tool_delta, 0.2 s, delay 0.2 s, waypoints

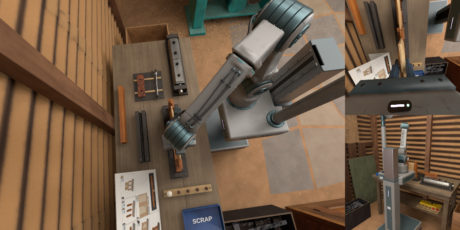R 18 703 93, 0 100 1, 99 0 13, 15. Base. Camera 1072, 0 96 29, 100 0 0

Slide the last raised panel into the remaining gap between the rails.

R498499592499500499486 B500500500
